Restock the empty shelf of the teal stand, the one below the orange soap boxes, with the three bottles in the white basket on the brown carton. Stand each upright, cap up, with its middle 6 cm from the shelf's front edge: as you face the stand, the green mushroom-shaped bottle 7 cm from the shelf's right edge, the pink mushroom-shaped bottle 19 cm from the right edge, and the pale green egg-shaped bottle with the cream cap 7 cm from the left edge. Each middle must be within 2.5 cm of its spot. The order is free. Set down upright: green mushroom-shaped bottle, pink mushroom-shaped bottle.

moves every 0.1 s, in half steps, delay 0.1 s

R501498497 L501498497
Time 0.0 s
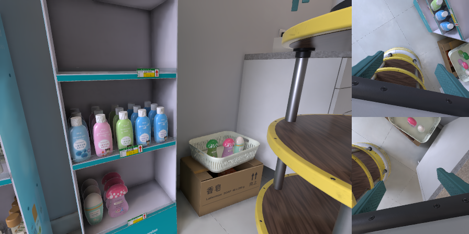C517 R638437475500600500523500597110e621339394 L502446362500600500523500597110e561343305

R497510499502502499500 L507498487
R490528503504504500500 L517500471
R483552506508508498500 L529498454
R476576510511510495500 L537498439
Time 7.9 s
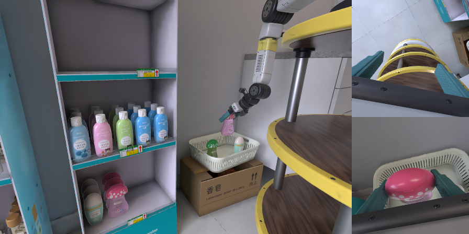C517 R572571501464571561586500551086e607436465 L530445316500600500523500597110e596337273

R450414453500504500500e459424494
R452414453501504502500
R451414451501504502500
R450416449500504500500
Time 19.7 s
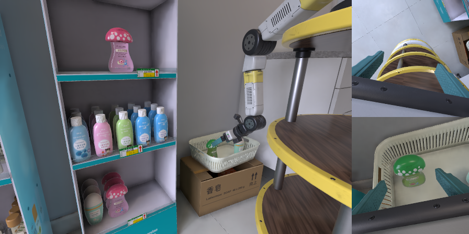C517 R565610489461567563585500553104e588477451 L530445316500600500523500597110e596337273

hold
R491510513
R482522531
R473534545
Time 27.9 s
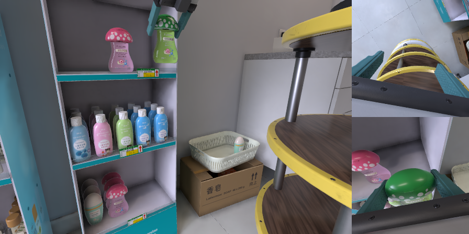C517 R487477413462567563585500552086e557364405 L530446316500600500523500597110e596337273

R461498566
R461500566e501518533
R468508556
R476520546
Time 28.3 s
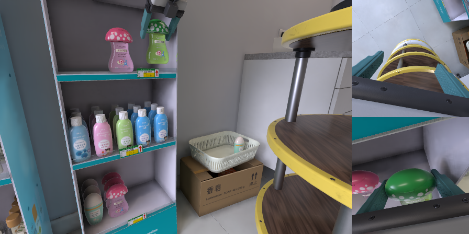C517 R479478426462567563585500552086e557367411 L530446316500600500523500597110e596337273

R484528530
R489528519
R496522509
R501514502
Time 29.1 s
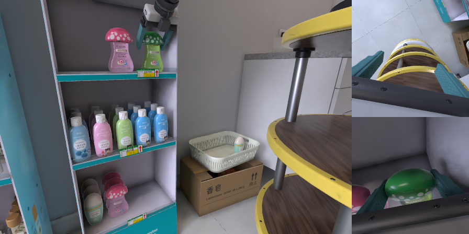C517 R475485433461567564585500552086e553373414 L530446316500600500523500597110e596337273

hold
R503504496498500501512
hold
hold
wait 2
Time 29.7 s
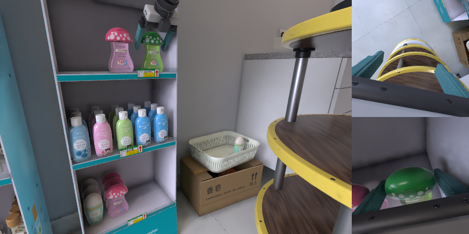C517 R475486433461567563585500552098e553373414 L530446316500600500523500597110e596337273

hold
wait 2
R512494483
R525490461
R539486438
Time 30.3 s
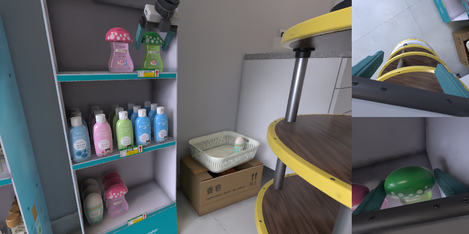C517 R477485430461567563585501552098e554371412 L530446316500600500523500597110e596337273

R551484423e502480472
R562484418e502480472
R570492425499502498497e505480473
R583510456496506496497e510484488
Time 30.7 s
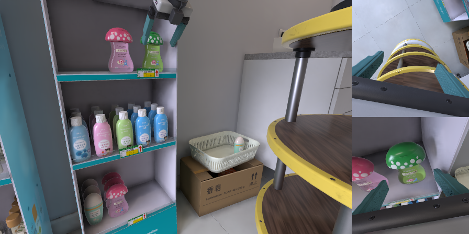C517 R490482412461567563585501552098e555366406 L530446316500600500523500597110e596337273

R596526490490508494500e517490507
R597540519487510493500e521496525
R591546539489510492497e521504537
R585550549490508494500e520514544
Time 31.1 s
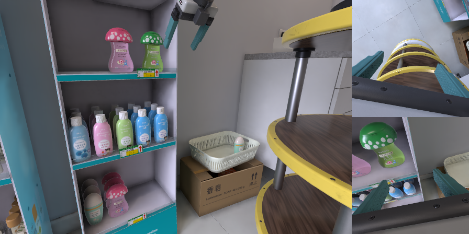C517 R511490414469574560589500546092e559365410 L530446316500600500523500597110e596337273

R579552555491508496500e518520549
R572556560494506496500e514530555
R565558564496504497500e514538560
R556560568e514546564
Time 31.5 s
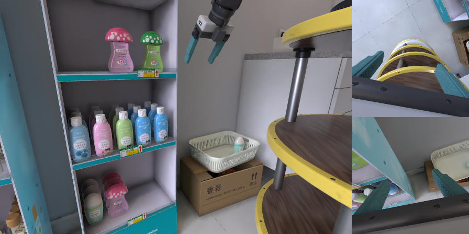C517 R525501426473577558590500543092e563371422 L530446316500600500523500597110e596337273

R549560572499500498497e518552567
R546562571
R548564570500500500496
R549564567
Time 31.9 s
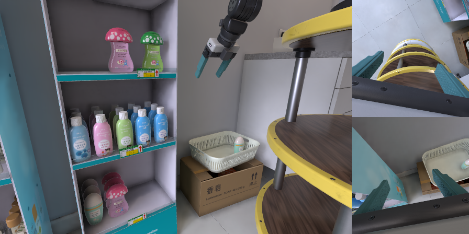C517 R535515442474578557591500542092e568383437 L530446316500600500523500597110e596337273

R550564564
R554566563e538568559
R554568560e544570556
R555570557e543568550
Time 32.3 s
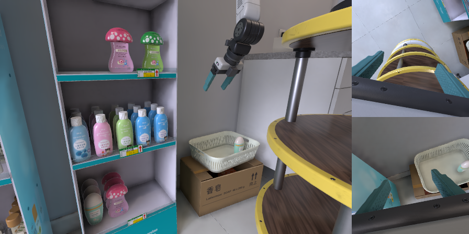C517 R547531456474578557591499542088e576398450 L530446316500600500523500597110e596337273

R556570555e544566543
R557570552e546566538
R559570551
R560570548
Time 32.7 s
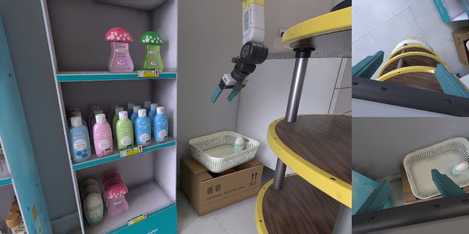C517 R559547469474578557591500542088e586412458 L530445316500600500523500597110e596337273

R561570546
R562572543
R563572542
R563572542
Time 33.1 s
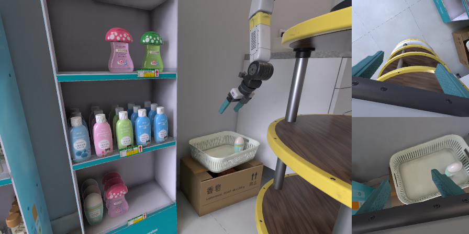C517 R574565481474578557591500542088e597427463 L530445316500600500523500597110e596337273

R563572540e555568511
R563572540500502500500e556568505
R563572540e552568501
R563572540e547568496
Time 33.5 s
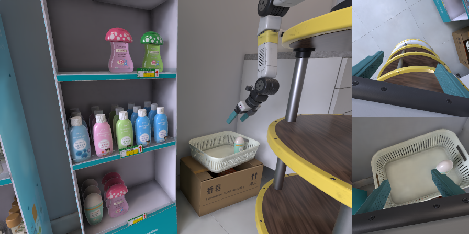C517 R588582490474578557591500542088e609442465 L531445316500600500523500597110e596337273

R564572539
R564572539
R563572540
R560570539
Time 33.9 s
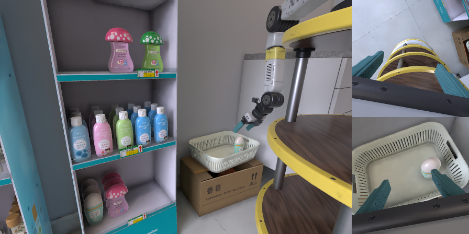C517 R602599499474578557591500542088e619458462 L531445316500600500523500597110e596337273

R555562535
R542546526
R529528517
R513512507
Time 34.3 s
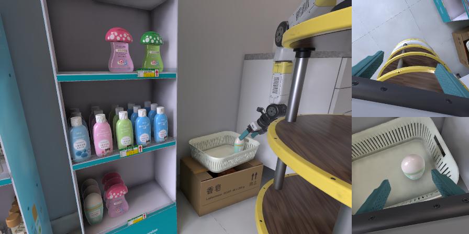C517 R611610506474578557591500542088e626470458 L531445316500600500523500597110e596337273

R504502500
hold
hold
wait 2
R499498498
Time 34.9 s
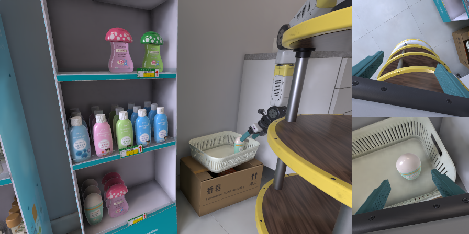C517 R611611506474578557591500542088e626470457 L530445316500600500523500597110e596337273

hold
R499496498
hold
R500498500
R499502503
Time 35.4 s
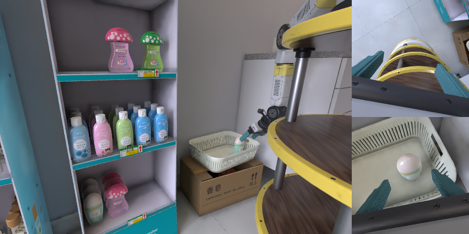C517 R611610506474578557591500541088e626470458 L530445316500600500523500597110e596337273

R493512513503498501500
R488522526505498502500
R483536542506498504500
R478546549506498504500
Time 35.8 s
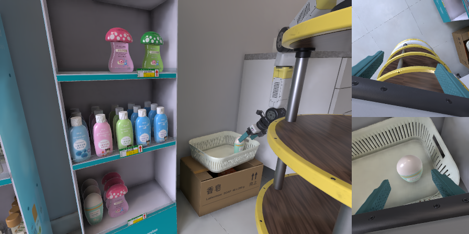C517 R609616512472576559590500543088e625478454 L530445316500600500523500597110e596337273

R478544545504498504500
R482538536
R489530528502500499500
R490522521
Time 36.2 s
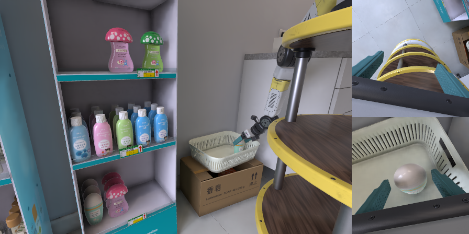C517 R605625520471574560590500544088e623494444 L530445316500600500523500597110e596337273

R495512512
hold
hold
R499498498500500500494
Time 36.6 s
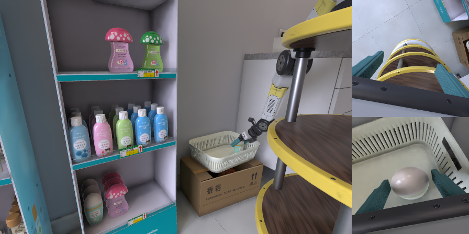C517 R604627522471574560590500544088e622498441 L531445316500600500523500597110e596337273

hold
hold
R502496499
R502496499501500502494
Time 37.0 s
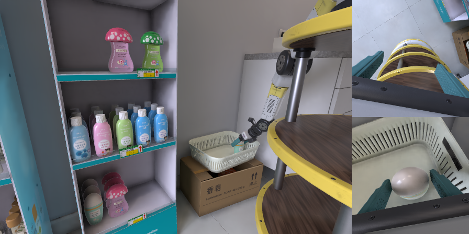C517 R604627522471574560590500544082e622498441 L530445316500600500523500597110e596337273

hold
R500498500500500500494
hold
R501498497500500500494
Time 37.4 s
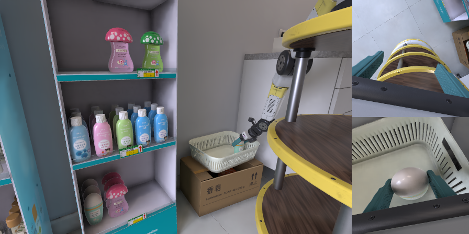C517 R604627522471574560590500544069e622498441 L530445316500600500523500597110e596337273

R501498497
hold
hold
R500478500500500500494
R500452500
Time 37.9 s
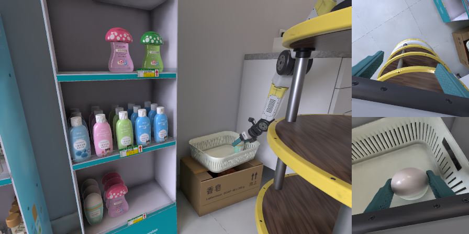C517 R604627521471574560590500544068e622495443 L530445316500600500523500597110e596337273

R501422502
R499402498
R496390497
R490388494
